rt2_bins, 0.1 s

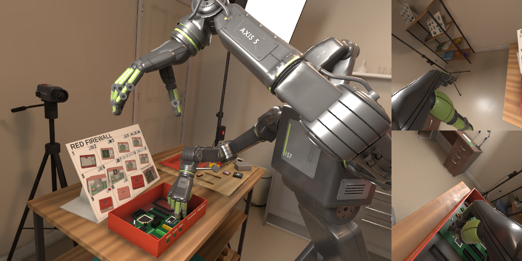R 419 -139 49, 0 0 -100, 49 87 0, 0, tips 12 43 124, 23 45 124, 6 52 124, -10 42 59, -22 41 53. L 577 121 478, 0 0 -100, -100 0 0, 96, tips 15 12 123, 21 -106 124, 4 -106 125, -13 -107 122, -28 -104 102. Base. Camera 610 605 568, -26 -93 -25, -96 24 11

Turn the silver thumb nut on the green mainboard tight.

0 127 128 128 128 128 84 255 128 128 128 128 128 128 128 128 128 128 128 128 127 129 127 128 128 128 128 128 128 0 128 128 128 128 128 128 128 128 128 128 128 128 128 128 128 128 128 128
